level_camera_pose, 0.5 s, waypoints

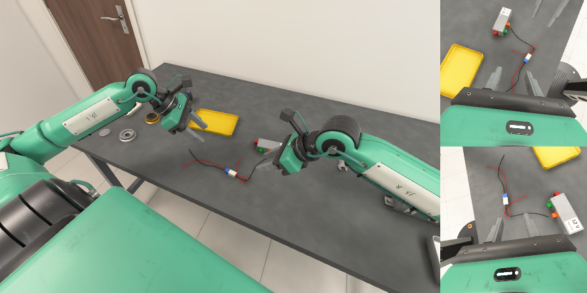R 130 436 342, -52 79 31, 52 0 86, 46. L -58 400 428, 65 76 -1, -11 7 -99, 52. Camera 1337, 0 73 68, 100 0 0
R533609336448579531552500586046 L486600357565576499489507401052

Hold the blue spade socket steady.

R516624338454584529553500585036 L500622348548582469446499416036
